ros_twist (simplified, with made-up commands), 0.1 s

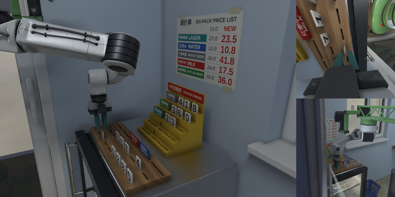R 640 146 81, 0 0 -100, -100 -6 0, 21. Base. Camera 490 -752 492, 37 88 -30, 92 -40 -1

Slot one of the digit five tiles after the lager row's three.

twist: {linear: {x: 0.001, y: 0.005, z: -0.063}, angular: {x: 0.00, y: 0.00, z: 0.00}}
gripper: {position: 0.021}
cmd_vel: {linear: {x: 0.000, y: 0.000}, angular: {z: 0.00}}
